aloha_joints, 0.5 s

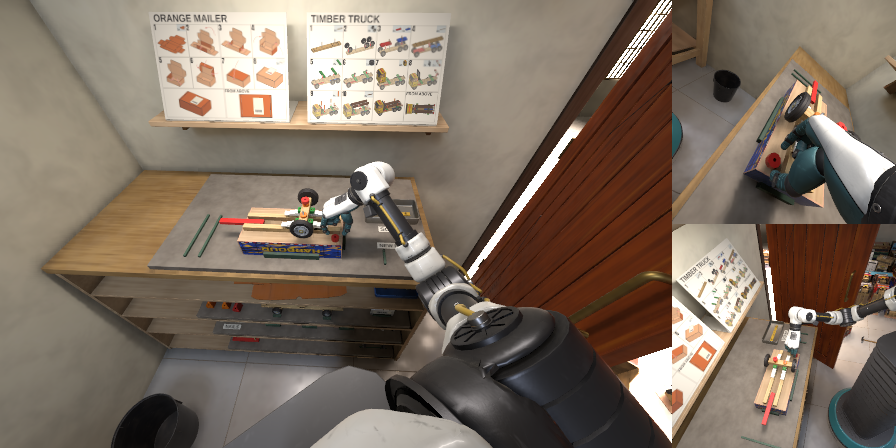R joints 21 33 99 63 -92 -41, 485 -318 132, 0 1 -100, 59 81 0, 21, tips 15 21 124, 15 72 125, 7 43 74, -10 40 66, -21 39 59. Torso joints 445. Base. Head -33 46. Camera 60 -48 689, 59 -37 -72, -54 -84 0
[0.374, 0.582, 1.719, 1.093, -1.604, -0.721, 0.22, 0.015, 0.021, 0.124, 0.015, 0.072, 0.125, 0.007, 0.043, 0.074, -0.010, 0.040, 0.066, -0.021, 0.039, 0.059, 0.445, 0.000, 0.000, 0.000, -0.567, 0.800]

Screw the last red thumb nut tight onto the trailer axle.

[0.362, 0.549, 1.691, 1.058, -1.584, -0.754, 0.23, 0.015, 0.022, 0.124, 0.014, 0.073, 0.125, 0.006, 0.043, 0.074, -0.010, 0.041, 0.066, -0.021, 0.039, 0.059, 0.445, 0.000, 0.000, 0.000, -0.566, 0.800]
